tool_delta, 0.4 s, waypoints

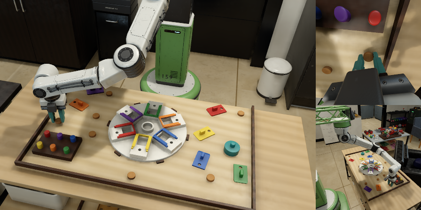R -397 945 939, 0 100 0, -100 0 -6, 29. Base. Camera 986, 2 67 74, 100 -3 0

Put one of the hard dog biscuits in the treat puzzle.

R517441438500500491495 B500500500
